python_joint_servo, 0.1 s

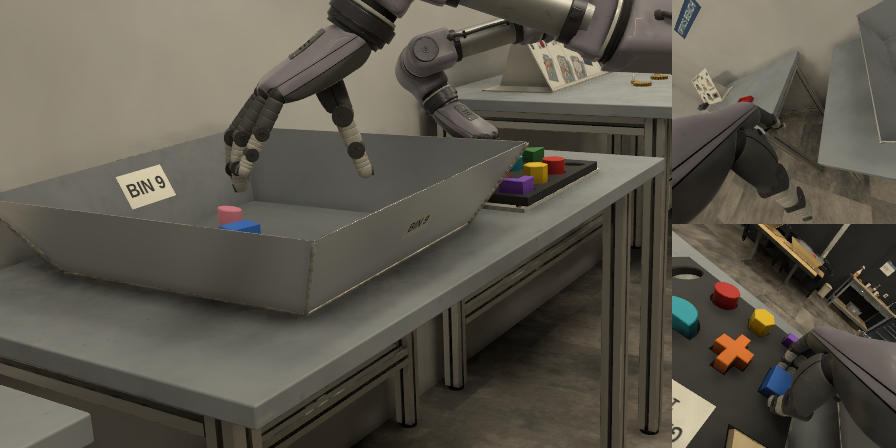R joints -24 28 103 51 -105 -135, 150 -371 760, 0 -1 -100, -79 62 -1, 33, tips 14 20 124, 22 68 125, 5 67 126, -12 43 56, -28 40 51. L joints 1 27 112 23 -75 10, 487 386 956, 0 0 -100, -100 0 0, 96, tips 15 12 123, 26 -105 124, 5 -106 125, -16 -106 122, -40 -102 103. Torso joints 541. Base. Camera 522 1306 1149, -7 -96 -26, -99 9 -6
right.servo_j([-0.415, 0.484, 1.799, 0.891, -1.829, -2.353])
right.gripper.move(0.033)
right.move_thumb(0.014, 0.020, 0.124)
right.move_index(0.022, 0.068, 0.125)
right.move_middle(0.005, 0.067, 0.126)
right.move_ring(-0.012, 0.043, 0.056)
right.move_little(-0.028, 0.040, 0.051)
left.servo_j([0.024, 0.472, 1.957, 0.394, -1.301, 0.179])
left.gripper.move(0.096)
left.move_thumb(0.015, 0.012, 0.123)
left.move_index(0.026, -0.105, 0.124)
left.move_middle(0.005, -0.106, 0.125)
left.move_ring(-0.016, -0.106, 0.122)
left.move_little(-0.040, -0.102, 0.103)
torso.move(0.541)
base.move(0.000, 0.000, 0.000)

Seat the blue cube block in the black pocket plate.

right.servo_j([-0.414, 0.483, 1.798, 0.890, -1.829, -2.354])
right.gripper.move(0.035)
right.move_thumb(0.015, 0.018, 0.124)
right.move_index(0.022, 0.069, 0.125)
right.move_middle(0.005, 0.068, 0.126)
right.move_ring(-0.012, 0.042, 0.056)
right.move_little(-0.028, 0.039, 0.051)
